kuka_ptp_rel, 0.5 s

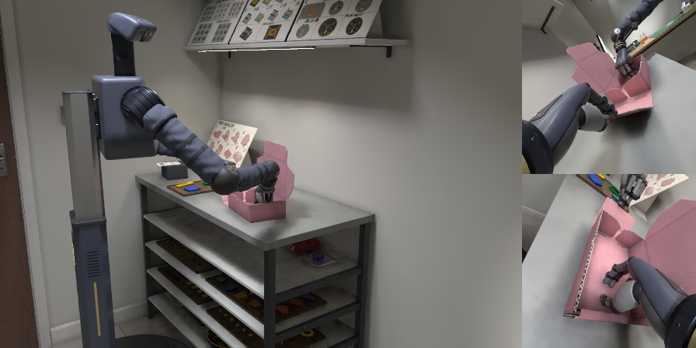R joints 41 30 -58 82 74 -58 -44, 520 -81 867, 1 0 -100, 22 97 0, 20, tips 15 29 124, 24 64 125, 7 64 125, -10 40 66, -21 39 59. L joints 16 47 -29 83 122 -53 -88, 507 219 915, 21 -50 -84, -31 78 -54, 0, tips 15 -45 123, 24 -49 125, 6 -50 126, -10 -41 61, -21 -40 55. Torso joints 808. Base. Camera -214 -1735 1457, 40 89 -23, 91 -41 0

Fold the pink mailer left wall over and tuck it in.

R: PTP_REL {A1 0.00, A2 -0.01, A3 -0.03, A4 0.05, A5 -0.07, A6 0.01, A7 0.08}
R: GRIP(16.2)
L: PTP_REL {A1 -0.46, A2 -0.38, A3 0.71, A4 -1.17, A5 1.19, A6 -0.91, A7 -1.54}
L: SET_thumb({thumb_x -0.1, thumb_y 6.0, thumb_z 2.2})
L: SET_index({index_x 1.2, index_y -2.1, index_z 0.1})
L: SET_middle({middle_x 0.4, middle_y -3.7, middle_z 0.7})
L: SET_ring({ring_x 0.0, ring_y 1.1, ring_z 1.0})
L: SET_little({little_x -0.3, little_y 0.0, little_z 0.9})
